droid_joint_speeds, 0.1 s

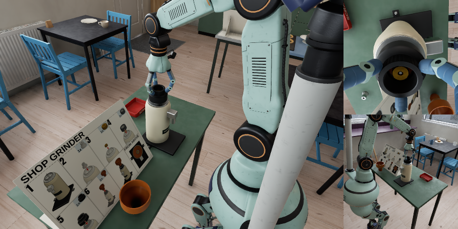R joints 16 3 109 2 60 -156, 381 -107 288, -1 0 -100, -76 65 1, 54, tips 0 -35 146, 30 18 146, -31 19 146. Torso joints 259. Base. Camera 35 508 742, 32 -70 -64, -89 -46 6

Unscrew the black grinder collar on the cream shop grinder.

[-0.01, 0.01, 0.01, -0.01, -0.01, 2.14, 0.55, 0.000, -0.020, -0.001, 0.019, 0.004, 0.000, -0.009, 0.014, -0.001, 0.000, 0.000, 0.000, 0.00]
